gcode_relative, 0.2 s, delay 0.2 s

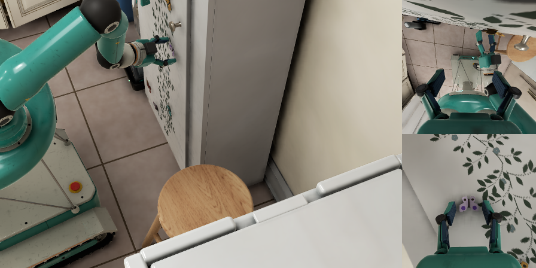R 595 -59 699, 85 17 -50, 11 87 48, 57. L 537 9 901, 0 0 -100, 0 -100 0, 96. Camera 54 -1134 1994, 30 48 -82, 87 -50 3

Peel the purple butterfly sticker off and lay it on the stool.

T1 G91 G1 X0.6 Y0.0 Z-0.6 A0.0 B0.0 C0.0 S38.9
